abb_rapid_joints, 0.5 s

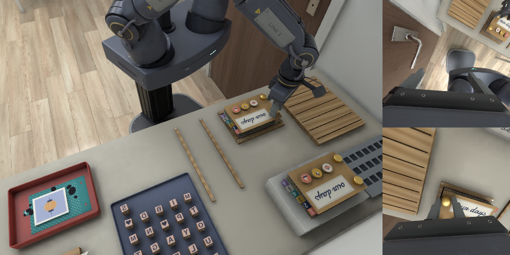R joints -24 57 -2 82 -22 51 35, 511 -9 61, 0 -1 -100, 5 -100 1, 28. L joints 3 -17 10 109 -17 90 7, 273 270 355, 0 0 -100, 0 -100 0, 110. Torso joints 502. Base. Camera 677 -570 668, -41 42 -81, 71 70 1
T_ROB_R: MoveAbsJ [-23.9,57.2,-2.4,82.4,-21.9,50.5,35.0], vmax, fine, tool0;
T_ROB_R: g_MoveTo 27.8;
T_ROB_L: MoveAbsJ [3.3,-16.9,10.4,109.0,-16.8,90.1,6.9], vmax, fine, tool0;
T_ROB_L: g_MoveTo 110.0;
Set_torso [501.7];
Set_base [0.0,0.0,0.0];

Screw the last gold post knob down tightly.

T_ROB_R: MoveAbsJ [-14.6,58.0,12.5,82.3,-37.0,54.8,-24.9], vmax, fine, tool0;
Set_base [-0.2,0.0,0.0];
